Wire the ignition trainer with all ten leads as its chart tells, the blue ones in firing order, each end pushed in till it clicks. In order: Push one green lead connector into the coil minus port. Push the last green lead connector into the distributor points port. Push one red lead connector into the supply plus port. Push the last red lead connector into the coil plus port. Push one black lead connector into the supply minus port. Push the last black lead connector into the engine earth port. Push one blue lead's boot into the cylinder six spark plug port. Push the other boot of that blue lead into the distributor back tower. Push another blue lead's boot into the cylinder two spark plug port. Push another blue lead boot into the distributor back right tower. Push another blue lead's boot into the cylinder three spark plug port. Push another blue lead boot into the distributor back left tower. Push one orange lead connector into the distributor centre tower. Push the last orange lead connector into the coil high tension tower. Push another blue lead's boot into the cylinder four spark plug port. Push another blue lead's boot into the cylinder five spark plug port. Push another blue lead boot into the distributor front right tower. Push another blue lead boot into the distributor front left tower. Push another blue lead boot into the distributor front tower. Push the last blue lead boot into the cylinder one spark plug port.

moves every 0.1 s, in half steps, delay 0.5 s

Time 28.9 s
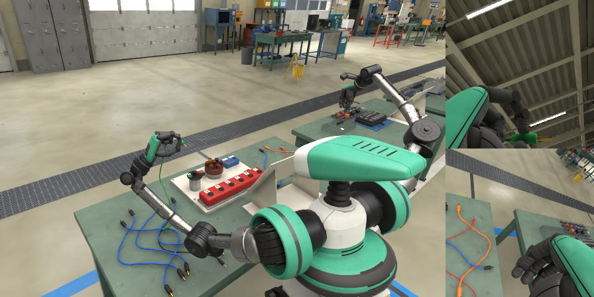C529 R651616568500600500495500600027t515526624i521568626m504568625r488569622l472571609e682607475 L469615468590499544502600500000t516466607i526447608m506455562r490457556l478458551e486688421

L503526530500464533500
L502516519500476520500
hold
L500500500
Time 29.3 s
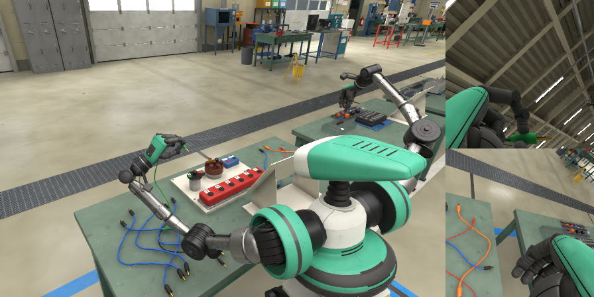C529 R651616568500600500495500600027t515526624i521568626m504568625r488569622l472571609e682607475 L468623476572516568475597505000t516466607i526447608m506455562r490457556l478458551e486689418

hold
hold
L502512514498484514500
L504524529496466527500
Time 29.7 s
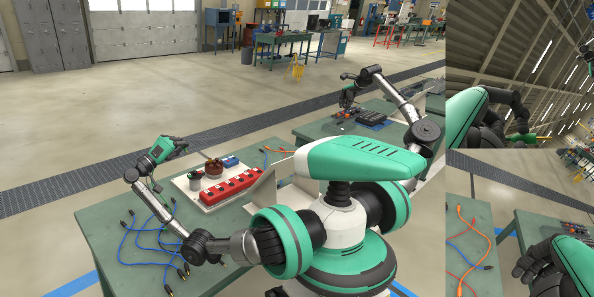C529 R651616568500600500495500600027t515526624i521568626m504568625r488569622l472571609e682607475 L468628481552527581457590498000t516466607i526447608m506455562r490457556l478458551e486691416

L504528533494458532500
L503528535494458532500
L503530535492458532500
L504530537489456528500
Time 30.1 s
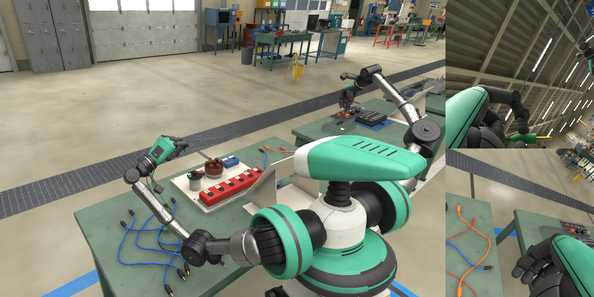C529 R651616568500600500495500600027t515526624i521568626m504568625r488569622l472571609e682607475 L468628482551527582456590497000t516466607i526447608m506455562r490457556l478458551e486692415

L504530539485456526500
L504532539484458525500
L505532542482458525500
L504532544483456523500
